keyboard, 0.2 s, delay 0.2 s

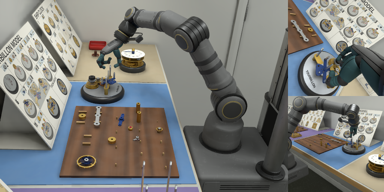R -100 518 1165, 4 99 -11, -93 0 -36, 20, tips 13 17 91, 14 63 91, 5 37 62. Base. Camera 1477, 3 47 88, 100 -6 0

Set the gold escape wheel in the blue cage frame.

-
